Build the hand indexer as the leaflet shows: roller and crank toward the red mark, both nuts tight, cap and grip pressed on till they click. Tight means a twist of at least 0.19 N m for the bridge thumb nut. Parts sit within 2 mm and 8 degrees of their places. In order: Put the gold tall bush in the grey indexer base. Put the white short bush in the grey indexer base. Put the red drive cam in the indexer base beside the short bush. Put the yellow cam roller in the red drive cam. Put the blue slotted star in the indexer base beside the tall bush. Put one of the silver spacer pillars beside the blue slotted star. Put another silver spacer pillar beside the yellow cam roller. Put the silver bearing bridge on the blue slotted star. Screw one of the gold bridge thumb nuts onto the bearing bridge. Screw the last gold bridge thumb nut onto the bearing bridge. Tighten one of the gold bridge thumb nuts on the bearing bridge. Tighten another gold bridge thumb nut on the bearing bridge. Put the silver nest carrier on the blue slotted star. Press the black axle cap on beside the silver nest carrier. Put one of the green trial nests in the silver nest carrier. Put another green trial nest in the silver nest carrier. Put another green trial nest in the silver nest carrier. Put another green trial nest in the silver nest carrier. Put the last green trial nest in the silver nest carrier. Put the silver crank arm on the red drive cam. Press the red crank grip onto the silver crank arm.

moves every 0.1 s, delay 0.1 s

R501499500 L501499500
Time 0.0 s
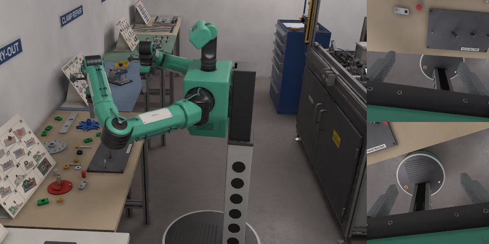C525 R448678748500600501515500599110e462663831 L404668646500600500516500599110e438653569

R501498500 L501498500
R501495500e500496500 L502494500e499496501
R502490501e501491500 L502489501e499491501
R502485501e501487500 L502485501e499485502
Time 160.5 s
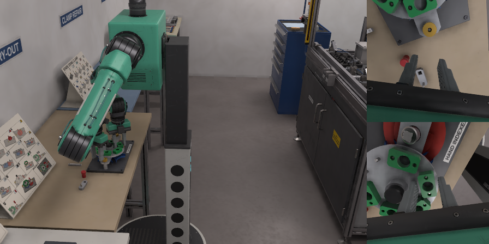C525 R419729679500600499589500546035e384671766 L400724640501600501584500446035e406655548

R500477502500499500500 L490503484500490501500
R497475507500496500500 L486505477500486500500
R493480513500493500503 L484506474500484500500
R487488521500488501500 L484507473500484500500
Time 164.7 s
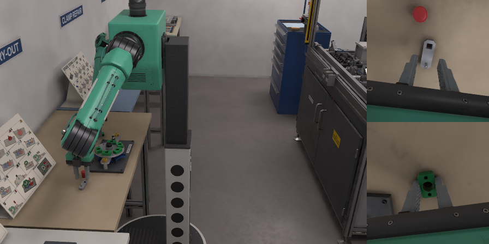C525 R382746740500600499480501598025e384634814 L386737619500600501599500487035e413644538

R503469493500497500500
R505467482500493500500
R508472471500489500500
R510477460500485500500
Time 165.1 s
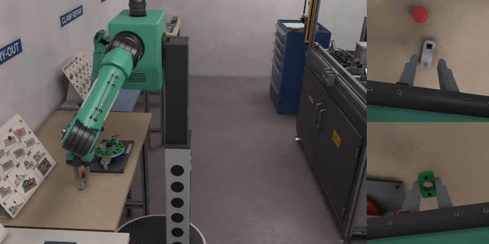C525 R383734735499600499473501596025e382629814 L386737619500600501599500487035e413644538

R511480453500482500500
R513483451500481500500
R513485452500481500500e468503451
R513486452500481500500e470502449
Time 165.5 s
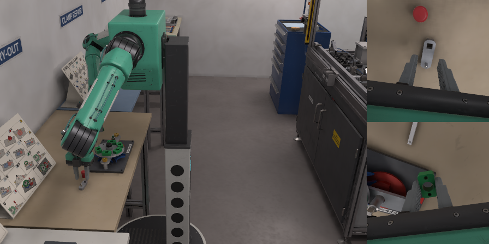C525 R388726715500600499448501585025e370631800 L386737619500600501599500487035e413644538

R513487453500482500500
R513488453500482500500
R512490454500482500500
R511494459499484500500
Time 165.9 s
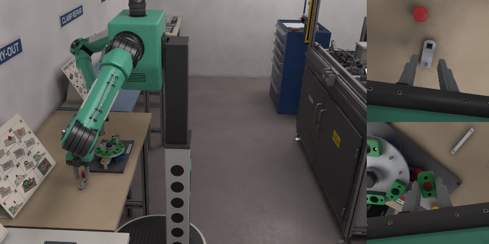C525 R393721692499600500424500565025e357633771 L386737619500600501599500487035e413644538

R509501467499487500500
R507509479500492500500
R504514490500496500500
R502510497
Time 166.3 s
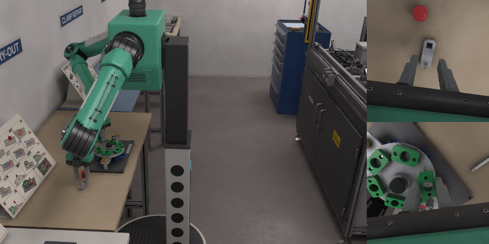C525 R396724681500600500416500554025e356636758 L386737619500600501599500487035e413644538

R501503500
R501500501
hold
R501500501 L501501500
R501503501 L501511500
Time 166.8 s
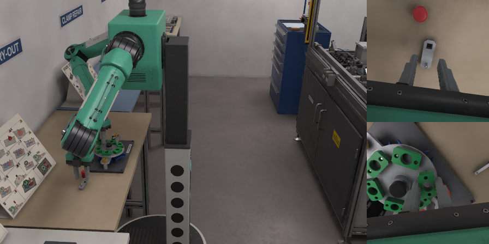C525 R396725681500600499416500554025e356637758 L386737619500600501599500487035e413644538

R501507502 L501521501
R501507502 L501520501
R501506501 L501514501
L501506501
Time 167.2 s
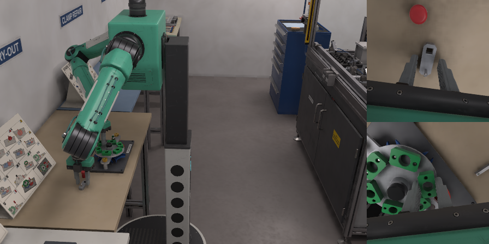C525 R396727681500600499416500554025e357638758 L386744619500600501599500487035e413647539

L501501501
hold
R501499501500500500500 L501499501500500500465
hold
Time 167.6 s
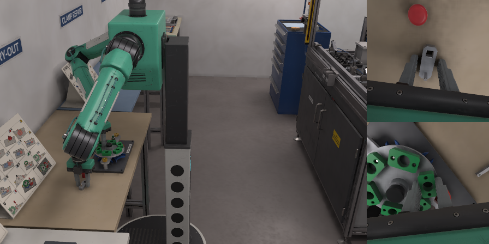C525 R396728681500600499416500554025e357638758 L386746619500600501599500487031e414648540

hold
hold
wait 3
R501501501
R501503501
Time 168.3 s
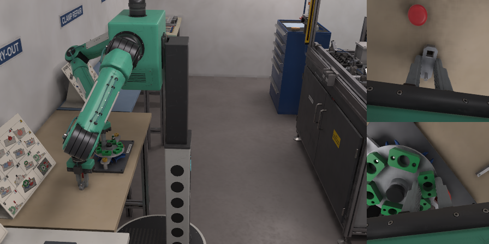C525 R396728681500600499416500554025e357638758 L386746619500600501599500487021e413648540

hold
R501501500500500500510
hold
hold
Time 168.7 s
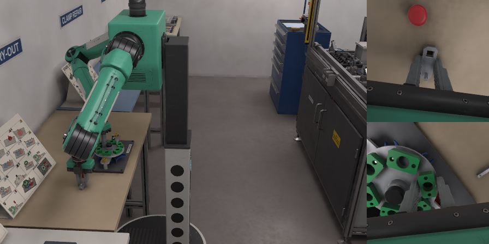C525 R396729681500600500416500554035e357639758 L386746619500600501599500487021e413648540

hold
R501497502 L501497501
R501486502 L501487502500502500500
R500475503 L502476505500505500500
R496474510500501500500 L503475509500510500500
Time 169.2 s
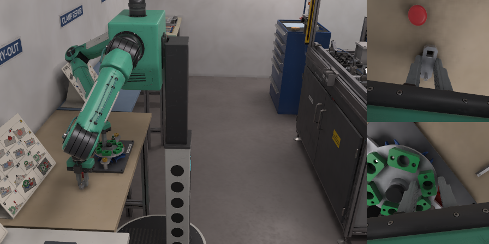C525 R396725681500600499416500554035e356636759 L386742619500600501599500485021e413646539

R491480518500502500500 L504480513500514500500
R484489531500504500500 L505486517500517500500
R478496541500506500500 L506489518499518500500
R476502546500506500500 L506491518499518500500
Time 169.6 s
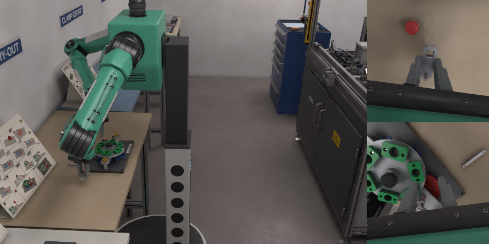C525 R392719689500600500418500557035e355630768 L387735624500600501594500466021e411646540

R475505548500506500500 L505491519500519500500
R474507547500506500500 L506492517500519500500
R474507546500507500500 L506492517500519500500
R475507546500506501500 L506492517500519500500
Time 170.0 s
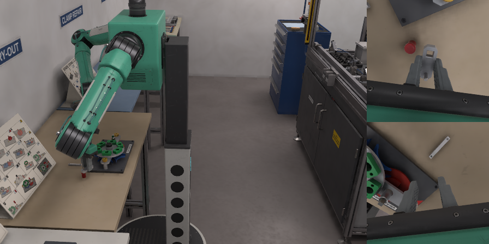C525 R380721709500600499423501564035e360622789 L389732631500600500581500441021e406649544

R477507545500506501500e524492541 L505492517500519500500
R481505537500505500500e525501534 L505492517500518500500
R486503527501504500500e518501523 L506492518500518500500
R493502514 L506493517500519500500
